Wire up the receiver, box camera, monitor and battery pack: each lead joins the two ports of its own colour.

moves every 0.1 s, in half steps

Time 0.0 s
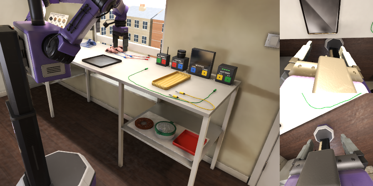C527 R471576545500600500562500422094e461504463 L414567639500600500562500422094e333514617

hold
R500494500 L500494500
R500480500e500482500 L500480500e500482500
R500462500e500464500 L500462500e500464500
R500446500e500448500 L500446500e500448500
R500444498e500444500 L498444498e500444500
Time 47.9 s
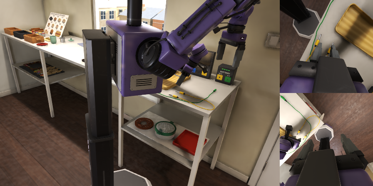C527 R597564462500600500532500405094e560492389 L559616517465593515538500593031e527563575

L479524451500530500500
L482522458
L486518472
L492514485
hold
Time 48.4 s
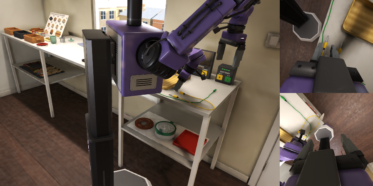C527 R597564462500600500532500405094e560493389 L556620509467592519550499587031e530566570

hold
hold
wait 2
L500508500
L500520500
L502534498498502500500
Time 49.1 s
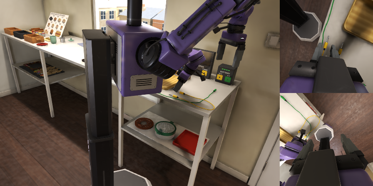C527 R597564462500600500532500405094e560493389 L556622509467593519549500587031e530567570

L502546498e491542491
L502548500e489544492
L502544500500502500500
L502532500
L500520500
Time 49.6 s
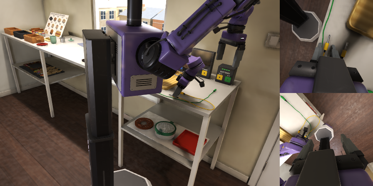C527 R597564463500600500532500405094e560493389 L556631508467593519550500586031e528575568

L500510500
hold
hold
hold
L500500500500500500469
hold
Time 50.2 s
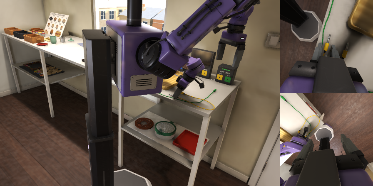C527 R597564462500600500532500405094e560493389 L556632508467593519551500586022e528575568

hold
hold
hold
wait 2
L500490500500498500500
L500478500500494500500
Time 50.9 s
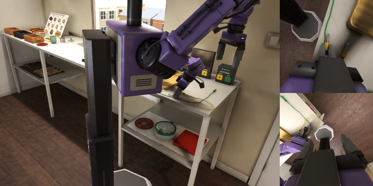C527 R597564462500600500532500405094e560493389 L556631508467593519550500587012e528575568

L500458500500486500500
L500442502500478500500
L505434507500464500500e501452520
L510438515500452500500e494456525
L517454522500440500500e484466529
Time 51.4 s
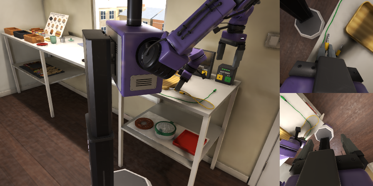C527 R597564462500600500532500405094e560493389 L557620510464593511529500596012e528567571

L524468529500430500500e476474532
L529478532500424500500e470482533
L531482536500422500500e468484533
L531484536500422500500e464488533
L531486536500422500500e464490531
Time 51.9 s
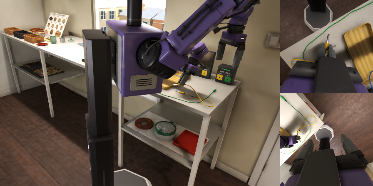C527 R597564462500600500532500405094e560493389 L563615517464593491475500597012e523563578

L533486536500420500500e464490530
L533486536500420500500e462488530
L536488537500420500500e462490528
L536490537500422500500e461492526
L536492537500422500500e461494524
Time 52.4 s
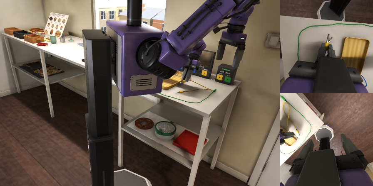C527 R597564463500600500532500405094e560493389 L571613524475593472426500567012e515561584

L536494539500422500500e463496522
L538494539500422500500
L538494541500420500500
L538494541500420498500
L538494541500420498500
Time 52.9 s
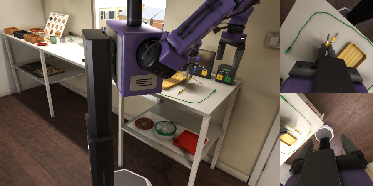C527 R597564463500600500532500405094e560493389 L579612533494593463401500516012e507559589

L539494543502422500500e466494515
L537496543500422500500e469496513
L537500543500422500500e473500510
L539500545500420500500
L537502547500420500500
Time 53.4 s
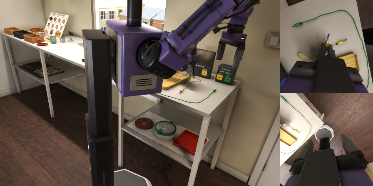C527 R597564463500600500532500405094e560493389 L587611542515593466408500460012e501558591

L537502547500420500500
L537504547500422500500
L535504547500422500500e492494503
L535504549502422500500e500500500
L534504550502420500500
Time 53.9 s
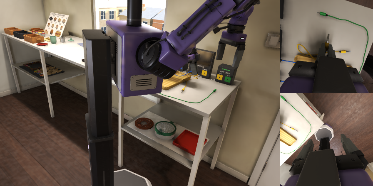C527 R597564463500600500532500405094e560493389 L594612552531593479445500417012e499556592

L534506550500420500500
L534506550500420498500
L534510550500420498500
L532510550500420500500e523496493
L532512550500420500500e529500490
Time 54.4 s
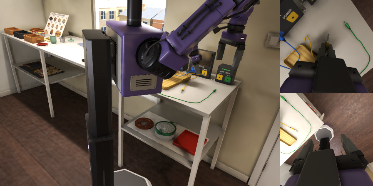C527 R597564462500600500532500405094e560493389 L601614562537593499499499400012e502555591

L530512550500420500500e532500487
L530514550502420500500e536498485
L528514551502420500500e545500479
L527514549500422500500e547500477
L527516549500424500500e545504475
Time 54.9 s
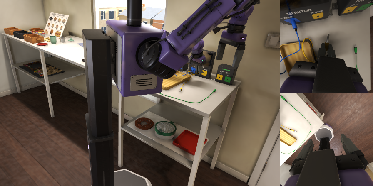C527 R597564463500600500532500405094e560493389 L607617573531593519554500416012e510555588

L527522547500434500500
L526526543502448498500
L524530537502466498500
L521530533500480500500
L518522526
